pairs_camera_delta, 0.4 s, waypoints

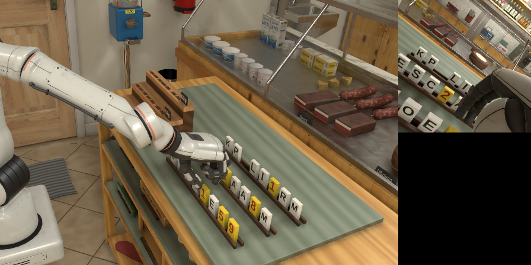R 17 128 1135, 14 80 59, 87 -38 30, 24, tips 21 44 177, 34 89 178, 8 90 178, -14 57 94, -31 56 85. Base. Camera 784, 6 -86 -51

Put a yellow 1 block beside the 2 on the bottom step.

position x=+0 y=+21 z=+12 rotation rx=+0.2 ry=+0.2 rz=-0.3 grip=-7 thumb thumb_x=+1 thumb_y=+4 thumb_z=+0 index index_x=+0 index_y=-5 index_z=+0 middle middle_x=+1 middle_y=-5 middle_z=+0 ring ring_x=-1 ring_y=+0 ring_z=+0 little little_x=+0 little_y=+0 little_z=+0
